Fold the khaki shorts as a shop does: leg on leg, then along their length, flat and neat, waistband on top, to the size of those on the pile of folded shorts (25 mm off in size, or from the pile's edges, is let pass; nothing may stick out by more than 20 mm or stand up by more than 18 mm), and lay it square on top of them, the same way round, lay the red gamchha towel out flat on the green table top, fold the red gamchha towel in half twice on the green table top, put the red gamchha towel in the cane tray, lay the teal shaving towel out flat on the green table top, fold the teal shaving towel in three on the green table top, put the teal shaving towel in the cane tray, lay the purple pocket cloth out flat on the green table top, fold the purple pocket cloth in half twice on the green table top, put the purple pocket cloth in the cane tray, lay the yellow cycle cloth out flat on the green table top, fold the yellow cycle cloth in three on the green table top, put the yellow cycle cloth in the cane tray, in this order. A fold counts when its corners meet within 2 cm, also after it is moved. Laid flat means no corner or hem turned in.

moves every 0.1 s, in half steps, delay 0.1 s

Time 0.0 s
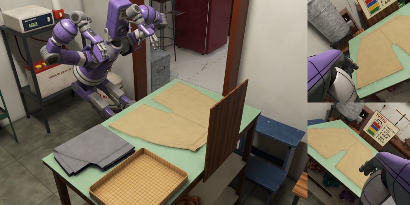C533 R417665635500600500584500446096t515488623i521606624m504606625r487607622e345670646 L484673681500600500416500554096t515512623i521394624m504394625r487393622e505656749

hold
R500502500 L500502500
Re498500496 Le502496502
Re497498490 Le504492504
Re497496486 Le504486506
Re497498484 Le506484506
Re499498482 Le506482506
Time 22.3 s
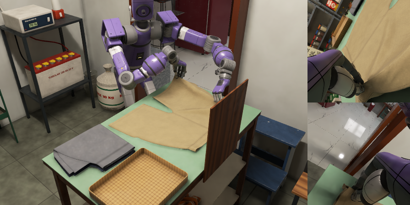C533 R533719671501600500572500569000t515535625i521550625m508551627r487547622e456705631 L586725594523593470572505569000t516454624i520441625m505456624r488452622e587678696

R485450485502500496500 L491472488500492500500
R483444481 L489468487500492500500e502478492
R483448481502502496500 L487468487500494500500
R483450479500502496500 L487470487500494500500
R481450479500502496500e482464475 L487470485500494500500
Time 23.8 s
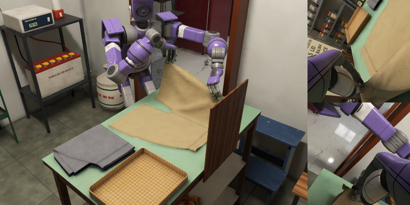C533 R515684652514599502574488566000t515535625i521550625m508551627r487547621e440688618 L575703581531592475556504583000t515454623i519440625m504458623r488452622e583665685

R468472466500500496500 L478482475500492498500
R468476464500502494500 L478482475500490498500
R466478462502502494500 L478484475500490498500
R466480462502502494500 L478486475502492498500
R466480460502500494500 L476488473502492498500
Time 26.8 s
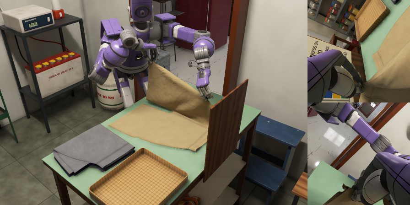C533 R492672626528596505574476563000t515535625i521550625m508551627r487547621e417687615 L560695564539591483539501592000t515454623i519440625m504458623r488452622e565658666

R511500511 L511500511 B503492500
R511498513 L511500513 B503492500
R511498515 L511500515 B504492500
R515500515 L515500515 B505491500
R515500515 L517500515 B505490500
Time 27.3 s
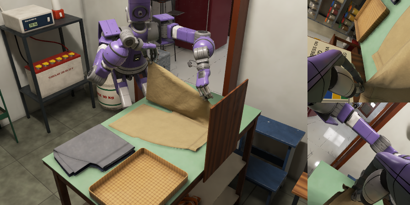C533 R493672626528596504574476563000t515535625i521550625m508551627r487547621e417687611 L560695564539591483539501592000t515454623i519440625m504458623r488452622e566658666

R515500517 L515500515 B505489500
R515500519 L515498519 B505489500
R517500521 L517498521 B505488500
R517500521 L519500521 B505488500
R517500521 L517500519 B506487500
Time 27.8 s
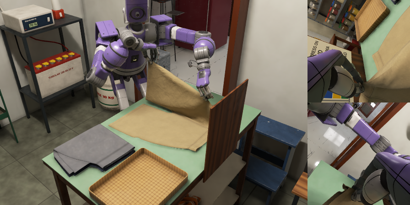C533 R492673626528596505574476563000t515535625i521550625m508551627r487547621e416687606 L560695564539591483540501592000t515454623i519440625m504458623r488452622e566659666

R519498523 L519498521 B506487500
R519498521 L519500521 B506486500
R519500523 L520500525 B507486500
R520500525 L522500525 B507486500
R521500523 L521500523e518494525 B507485500
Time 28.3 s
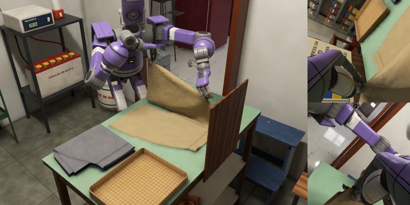C533 R492673626528596504574476563000t515535625i521550625m508551627r487547621e416687600 L560695564539591483540501592000t515454623i519440625m504458623r488452622e566660666

R524498527 L524502525 B507484500
R520500527 L522498527 B507484500
R520500525 L522500527 B507485500
R524500527 L526500527 B507484500
R526498527 L526500527 B507484500
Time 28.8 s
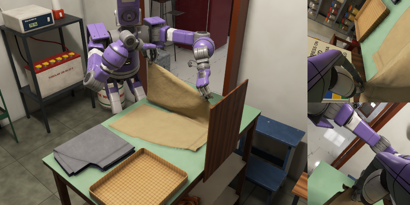C533 R492673626528596505574476563000t515535625i521550625m508551627r487547621e415686594 L560695564539591483539501592000t515454623i519440625m504458623r488452622e565659666

R524498529 L524500527 B508483500
R522500527 L522500527 B508484500
R524500527 L524502527 B508484500
R524500529 L524500529 B507483500
R522498529 L524498527 B507483500
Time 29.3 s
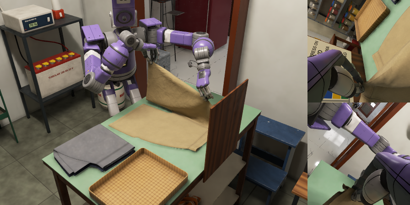C533 R493673626528596505574476563000t515535625i521550625m508551627r487547621e416685587 L560696564538591483540501592000t515454623i519440625m504458623r488452622e562660666

R522500527 L524498529 B508483500
R524500527 L524500527 B508483500
R526500527 L528502526 B508483500
R524498529 L524500527 B508484500
R522498529 L522498527e510492527 B507484500
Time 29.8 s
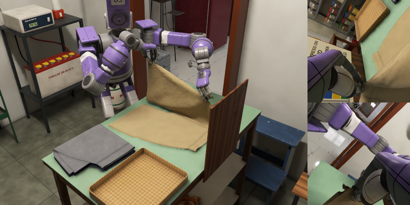C533 R492672625528596505574476563000t515535625i521550625m508551627r487547621e417683581 L560695564538591483540501592000t515454623i519440625m504458623r488452622e559661666

R524500529 L526500529 B507484500
R524500527 L524500527 B507484500
R522498525 L522498525 B508484500
R524500525 L524500525 B508484500
R522500525 L522500525 B507484500
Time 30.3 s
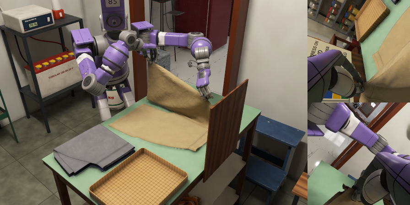C533 R492672625528596505574476563000t515535625i521550625m508551627r487547621e418682576 L560695564538591483540501592000t515454623i519440625m504458623r488452622e555660666

R520500525 L522500525 B506485500
R520500525 L520500525 B506486500
R522498525 L522500525 B507486500
R521500523 L521502523 B507486500
R517500521 L519500521 B506487500
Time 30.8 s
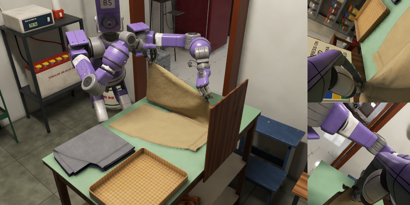C533 R492673625527596505574476563000t515535625i521550625m508551627r487547621e419680572 L560696564538591483540501592000t515454623i519440625m504458623r488452622e551661666

R515498521 L517498519 B506487500
R517498521 L517498521 B505488500
R517500519 L517500519 B505488500
R517500517 L517500519 B505489500
R515500517 L515500517 B505489500
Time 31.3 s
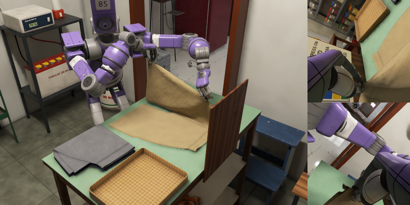C533 R492672625528596505574476563000t515535625i521550625m508551627r487547621e419679569 L560695564538591483540501592000t515454623i519440625m504458623r488452622e547661666

R515500517 L515500515 B505490500
R513500517 L513500515 B505491500
R511498513 L513500515 B504492500
R511498513 L513500513 B503492500
R511500513 L511500513 B503492500
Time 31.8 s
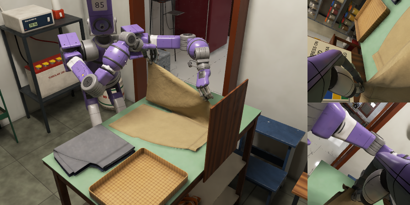C533 R492672625528596505574476563000t515535625i521550625m508551627r487547621e420677567 L560695564538591483540501592000t515454623i519440625m504458623r488452622e544662665

R509500512 L509500512 B503493500
R509500510 L509500510 B503494500
R509500510 L508500508 B503495500
R507500510 L506500508 B502495500
R504498506 L504500506 B502496500
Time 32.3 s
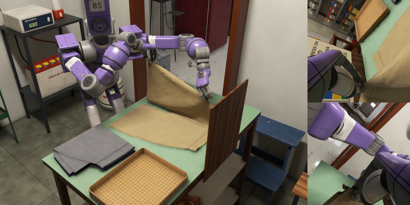C533 R492673625528596505574476563000t515535625i521550625m508551627r487547621e420677566 L560695564538591483540501592000t515454623i519440625m504458623r488452622e542662665

R502498504 L504500506 B501497500
R502500504 L504500504 B501498500
hold
R502500502 L500498502 B501499500
hold
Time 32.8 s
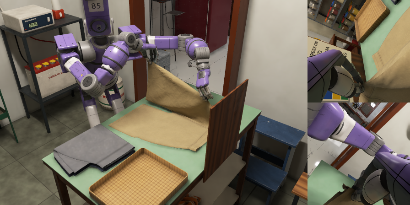C533 R492673625528596505574476563000t515535625i521550625m508551627r487547621e420677566 L560695564538591483540501592000t515454623i519440625m504458623r488452622e541662665

hold
hold
hold
hold
hold
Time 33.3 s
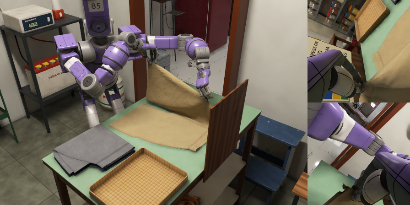C533 R492673625528596505574476563000t515535625i521550625m508551627r487547621e420677566 L560695564538591483539501592000t515454623i519440625m504458623r488452622e541662665

R500500500 L500500500
hold
hold
hold
hold
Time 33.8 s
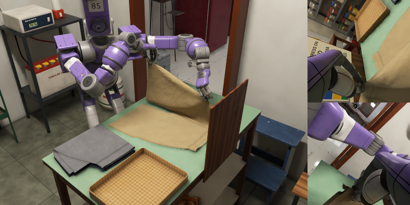C533 R492673625528596505574476563000t515535625i521550625m508551627r487547621e420677566 L560695564538591483540501592000t515454623i519440625m504458623r488452622e541662665

hold
hold
hold
hold
hold
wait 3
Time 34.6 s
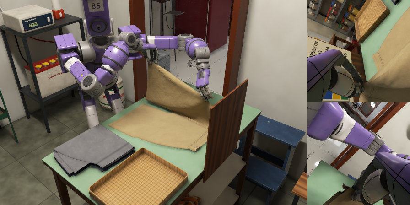C533 R492673625528596505574476563000t515535625i521550625m508551627r487547621e420677566 L560695564538591483539501592000t515454623i519440625m504458623r488452622e541662665

hold
hold
R491500490e483490485 L494500494
R481500481502498498500e466488474 L489500487502498498500
R470500468504496498500e454502471 L481500479504496498500
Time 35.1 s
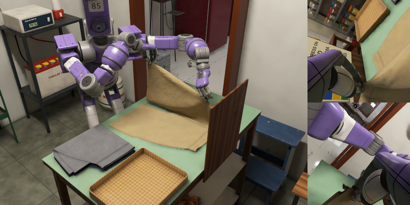C533 R491673623528596505573475563000t515535625i521550625m508551627r487547621e416675563 L559695563539591483539500592000t515454623i519440625m504458623r488452622e541662664

R464502460506496496500e450520475 L476502473504496498500
R461504456506496496500e447528477 L474504471504496498500
R459506456506496498500e440518476 L476506471504494498500
R461508456506496498500e434508474 L476504471504494496500
R461508458506494498500e437512478 L476506473504496496500
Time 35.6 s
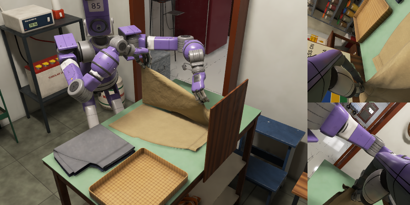C533 R481674613531594511570469564000t515535625i521550625m508552627r487547621e402680557 L553696556541590489535496594000t515454623i519440625m504458623r488452622e540661656

R463508458506494498500e443524485 L476506473504496498500
R464508460506496496500e456538497 L476506473504496498500
R466512462506496496500e456542501 L478506473504496498500
R466512460506496498500e456534501 L478510475506494496500
R466514460506496498500 L478510475506494496500
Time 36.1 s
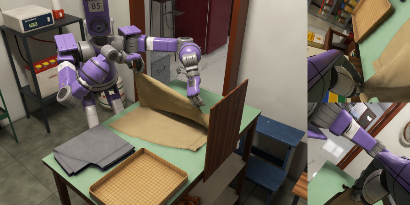C533 R472676603534592517566463566000t515535625i521550626m508552627r487547621e389688555 L547698549544589494531491595000t515454623i519440625m504458623r488452622e539661647

R466518460508496498500 L476512473506496498500
R468522462508496496500 L478514473506496498500
R468526462508496496500 L478518475506494498500
R468530462508496496500 L478522475506494496500
R470534464508494498500 L478524475506494496500
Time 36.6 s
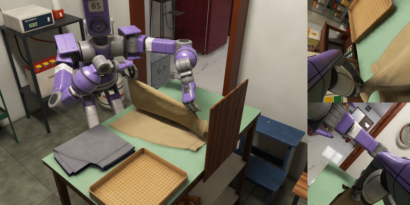C533 R463682593537589525562456565000t515536625i521550626m508552627r487547621e376697558 L541702543547588501526485595000t515454623i519440625m504458623r488452622e535661638

R470538466508494498500 L478524475506496496500
R472540466508496496500 L483524477506496498500
R472542468508496496500 L483526479506494498500
R474542469508496498500 L483526481508494496500
R476542471508496498500 L485526481508494496500
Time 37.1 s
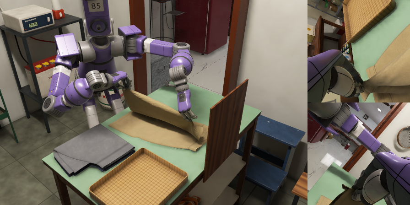C533 R456693585539586533558449564000t515536625i521550626m508552627r487547621e367705563 L537709538549587508521479595000t515454623i519440625m504458623r488452622e531663629

R478544473508496498500 L487526483508494498500
R480544475508496498500 L487526485506494498500
R481546477508496498500 L487524485506496498500
R481546479508496498500 L489524487508496498500
R483548479508496498500 L489526487510494497500
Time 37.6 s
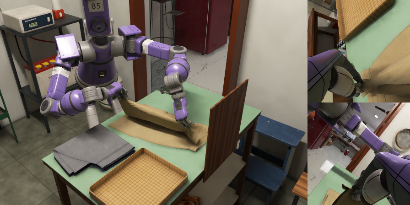C533 R450704579540582541554443562000t515536625i521550626m508552627r487547621e361711568 L533715534551585516516472595000t515454623i519440625m504458623r488452622e526665621

R485550481506496498500 L489526489508494498500
R485554481506496498500 L491528488508494498500e478502473
R485554483508496498500 L493528488508496498500
R487552485508496498500 L493526488508496498500
R491544488506496498500 L494524492506496498500
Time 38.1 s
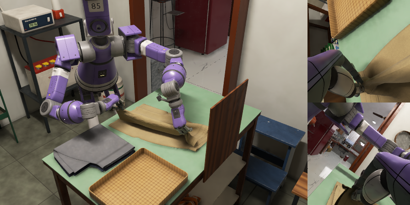C533 R447718574541578548550437560000t515536625i521550626m508552627r487547621e359716573 L531722531552582525511465593000t515453623i519440625m504458623r488452622e520667614

R494534492 L496518496504496498500
R498520498502498500500
R498506500
hold
hold
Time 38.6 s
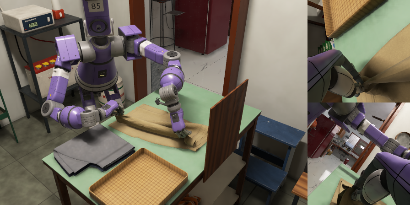C533 R446722574541577550549436559000t515536625i521550626m508552627r487547621e360717574 L531724531552581528509463592000t515453623i519440625m504458623r488452622e519668612

L500500500502500500500
hold
L500506496
L500512494
L497522490
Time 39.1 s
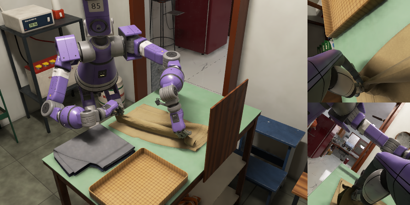C533 R446722573540577550549436559000t515536625i521550626m508552627r487547621e360717574 L530726530552581528509462592000t515453623i519440625m504458623r488452622e517668611

L495528488
L495528488
L497518490
L500510494
hold
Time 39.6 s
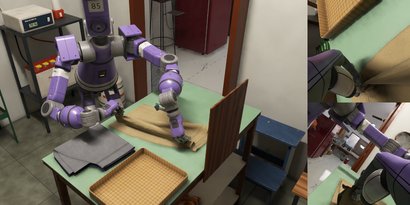C533 R446722573540577550549436560000t515536625i521550626m508552627r487547621e360717574 L530731528552581528509462592000t515453623i519440625m504458623r488452622e514671609

hold
hold
L498500496t504473485i501517493m501503498r500498500
L495500490t502493495i502505498m500488503r500492500
R500500500 L493498484t500518501i502489500m499473504r499474502
L493496480t499528501i501483500m500466503r499474500
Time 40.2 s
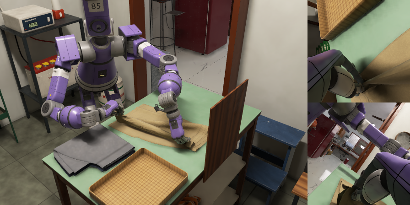C533 R446722573540577550549436559000t515536625i521550626m508552627r487547621e360717574 L529731526552581528509462592000t516455622i521440625m503449625r487443623e512671607

L493492480t499533502i500480501m500479501r500480500
L495488480t499520500i500489500m501487499r501492498
L499482486498502500500t500507500i500497500r501496499
L499480490496504502500
L504478496492508504500
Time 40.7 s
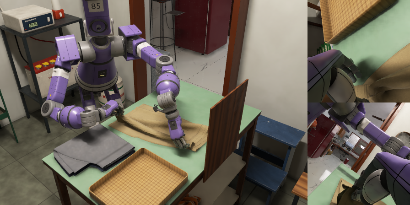C533 R446722573540577550549436559000t515536625i521550626m508552627r487547621e360717574 L528727522552581527510463592047t515484624i521422625m504423625r488422622e509670604

L504478500488512507500
L504478502484514507500
L504476504484514507500
L504476504486512507500
L506476506486512507500
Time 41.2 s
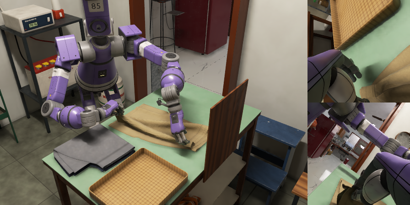C533 R446722573540577550549436559000t515536625i521550626m508552627r487547621e360717574 L529722521549586511522475594046t515484624i521422625m504423625r488422622e518669612

L506476508486514507500e532494534
L509476510486514507500e532490538
L506478508488512507500
L506486508492508506500
hold
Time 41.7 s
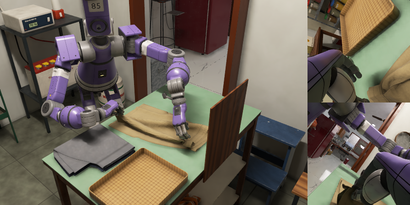C533 R446722574540577550549436559000t515536625i521550626m508552627r487547621e360717574 L530716523544590497533487593046t515484624i521422625m504423625r488422622e525667620

hold
hold
hold
L504506502498506502500
L510514501494512504500
L516522503492518506500
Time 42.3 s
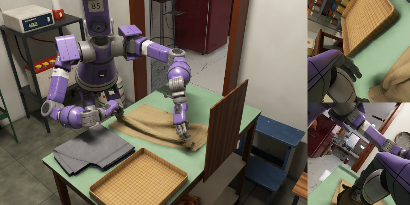C533 R446722573540577550549436559000t515536625i521550626m508552627r487547621e360717574 L531717523543590494537488592046t515484624i521422625m504423625r488422622e526669621

L518528505490522509500
L516532505488524509500
L516534505488524509500
L510532503490520509500
L506532502492516506500
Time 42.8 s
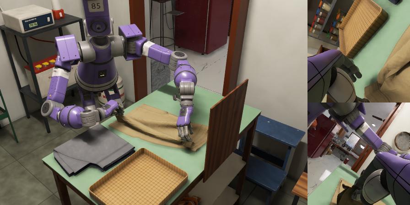C533 R446722573540577550549436559000t515536625i521550626m508552627r487547621e360717574 L534724523533592479554500584046t515484624i521422625m504423625r488422622e528676626

L502534500
L500534500498504502500
L500528500
L498520500
L498512500
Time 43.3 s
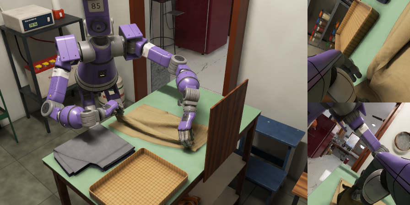C533 R446722573540577550549436559000t515536625i521550626m508552627r487547621e360717574 L535732523529592474559503581046t515484624i521422625m504423625r488422622e527681626

hold
hold
hold
Lt500493500i500504500m500505500r500505500
hold
Li500504500m500505500r500505500
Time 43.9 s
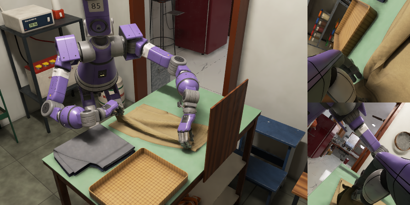C533 R446722573540577550549436559000t515536625i521550626m508552627r487547621e360717574 L535733523530592475559503581039t515479624i521425625m504426625r488425622e527681626

Lt500495500i500504500m500505500r500505500
Lt500496500i500504500m500505500r500505500
Lt500496500i500504500m500505500r500505500
Lt500496500i500504500m500505500r500505500
Lt500496500i500504500m500505500r500505500
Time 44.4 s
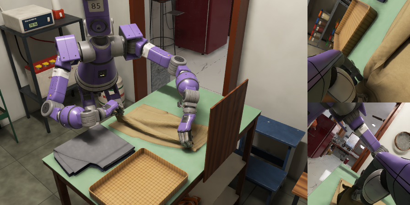C533 R446722573540577550549436559000t515536625i521550626m508552627r487547621e360717574 L535733523530592475559503581027t515473625i521431625m504433625r488432622e527681626

Lt500495500i500504500m500505500r500505500
Lt499495500i500504500m500505500r500505500
Lt499496500i500504500m500505500r500505500
Lt500495500i500504500m500505500r500505500
Lt500495500i500504500m500505500r500505500
